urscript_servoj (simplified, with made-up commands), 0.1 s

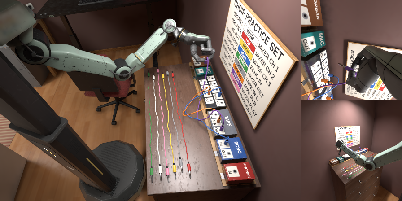R joints 43 43 77 -56 -77 -16, 456 -639 192, -68 -52 -51, 56 -82 9, 0, tips 23 44 128, 24 69 131, 8 54 76, -13 52 67. Torso joints 682. Base. Camera -319 -712 797, 57 32 -76, 36 -92 -12
servoj([0.7482, 0.7556, 1.3426, -0.9827, -1.3447, -0.2745])
rq_move(255)
set_thumb([0.023, 0.044, 0.128])
set_index([0.024, 0.069, 0.131])
set_middle([0.008, 0.054, 0.076])
set_ring([-0.013, 0.052, 0.067])
set_torso([0.682])
set_base([0.000, 0.000, 0.0000])

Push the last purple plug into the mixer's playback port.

servoj([0.7385, 0.7306, 1.2623, -1.1159, -1.2699, -0.2824])
set_thumb([0.024, 0.058, 0.120])
set_index([0.027, 0.055, 0.123])
set_middle([0.008, 0.054, 0.075])
set_ring([-0.013, 0.051, 0.067])
set_base([0.000, 0.000, -0.0002])
